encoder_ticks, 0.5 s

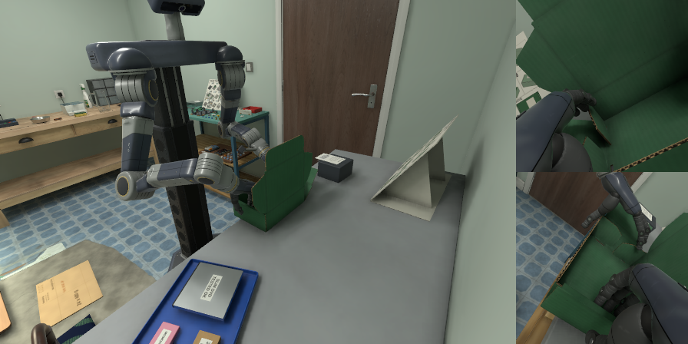R joints 52 27 -64 94 64 -89 -66, 411 -105 845, 1 8 -100, 5 100 8, 30, tips 15 24 124, 21 70 125, 4 69 125, -13 70 122, -27 72 109. L joints -27 -24 4 116 -20 -38 36, 402 110 827, 33 -14 -94, -94 -1 -33, 96, tips 15 26 116, 21 -119 116, 4 -119 117, -12 -120 114, -28 -115 94. Torso joints 597. Base. Camera 883 -583 1305, -58 68 -44, 77 63 -5
2637,2360,1322,3113,2780,1037,1294,30,15,24,124,21,70,125,4,69,125,-13,70,122,-27,72,109,1744,1772,2090,3368,1817,1613,2454,96,15,26,116,21,-119,116,4,-119,117,-12,-120,114,-28,-115,94,597,0,0,2048

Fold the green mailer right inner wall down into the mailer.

2656,2370,1345,3127,2806,1002,1290,30,15,24,124,21,70,125,4,70,125,-13,69,122,-27,72,109,1741,1778,2095,3362,1828,1603,2447,96,16,25,116,21,-119,117,4,-113,119,-13,-120,113,-28,-116,93,597,0,0,2048
